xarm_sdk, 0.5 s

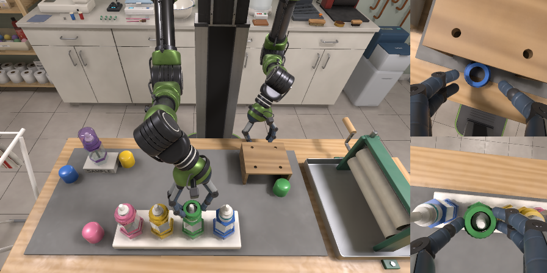R 734 -105 166, 35 0 -94, 18 -98 7, 41, tips 0 -29 144, 12 27 146, -12 31 146. L 410 139 61, 32 13 -94, 21 -98 -6, 59, tips 0 39 145, 12 -37 146, -12 -37 147. Base. Camera 988 -83 734, -66 1 -75, 0 100 2
right.set_servo_cartesian([733.9, -105.4, 166.0, 176.0, -20.3, 11.8])
right.set_gripper_position(275)
right.move_thumb(0.0, -28.5, 143.9)
right.move_index(11.5, 27.4, 145.8)
right.move_middle(-11.5, 31.3, 146.2)
left.set_servo_cartesian([409.9, 139.2, 60.7, -176.1, -20.1, 10.8])
left.set_gripper_position(397)
left.move_thumb(0.0, 38.7, 145.2)
left.move_index(11.5, -37.1, 146.2)
left.move_middle(-11.5, -37.4, 146.7)
base.move(0.0, 0.0, 0.0)

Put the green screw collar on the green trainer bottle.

right.set_servo_cartesian([734.1, -105.2, 155.1, 176.0, -20.3, 11.8])
right.set_gripper_position(175)
right.move_thumb(0.0, -7.2, 136.7)
right.move_index(11.5, 11.0, 141.0)
right.move_middle(-11.5, 10.3, 140.2)
left.set_gripper_position(395)
left.move_thumb(0.0, 38.3, 145.2)
left.move_index(11.5, -36.6, 146.2)
left.move_middle(-11.5, -37.3, 145.9)
